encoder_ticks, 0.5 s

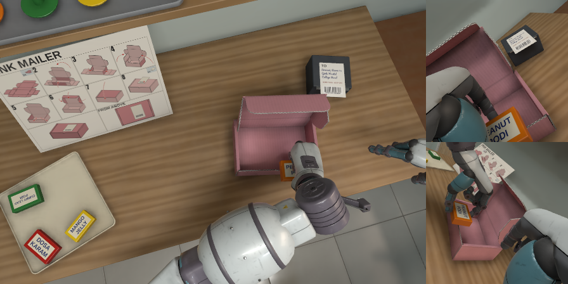R joints 105 78 -66 123 88 -51 5, 656 -278 197, 15 12 -98, 75 63 20, 79, tips 21 -10 153, 21 126 154, 8 55 93. L joints 107 29 -72 112 49 -88 61, 723 -56 135, 0 0 -100, -97 26 0, 31, tips 21 -22 153, 22 -92 155, 9 -56 78. Torso joints 384. Camera 619 225 1007, 26 -10 -96, -29 -96 2
3244,2937,1296,3446,3046,1472,2108,79,21,-10,153,21,126,154,8,55,93,3262,2373,1231,3319,2604,1052,2745,31,21,-22,153,22,-92,155,9,-56,78,384

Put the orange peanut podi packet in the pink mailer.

3244,2937,1296,3445,3047,1472,2107,80,21,-10,153,21,126,154,8,55,92,3259,2332,1222,3230,2590,1089,2712,16,22,-33,152,23,-81,153,9,-56,78,384
